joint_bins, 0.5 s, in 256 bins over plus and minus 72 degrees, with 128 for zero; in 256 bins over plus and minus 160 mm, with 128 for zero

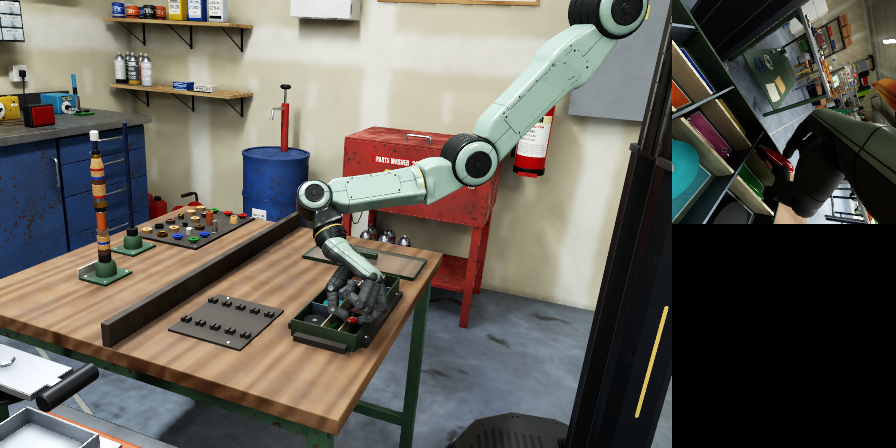R joints -22 34 47 42 -103 -155, 515 333 45, 5 47 -88, -98 18 3, 6, tips 23 38 129, 24 73 131, 8 54 76, -13 51 68. Torso joints 703. Base. Camera 396 1270 562, 16 -93 -32, -98 -19 5

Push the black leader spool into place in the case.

133 122 148 129 129 160 34 128 123 128 127 135 127 128 127 135 128 127 133 128 128 128 128
